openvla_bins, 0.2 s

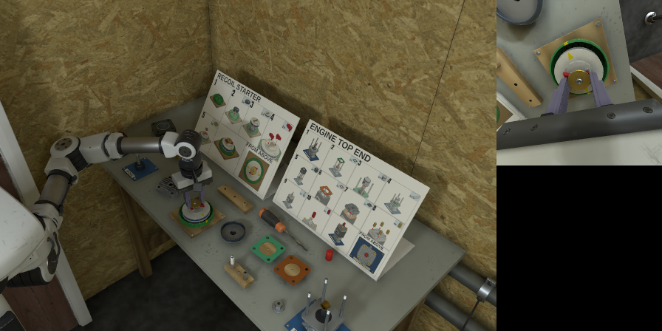R -166 111 1393, 0 76 65, -86 33 -39, 34. Base. Camera 1886, 0 -77 -64

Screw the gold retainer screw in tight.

128 129 129 128 196 185 58 128 128 128
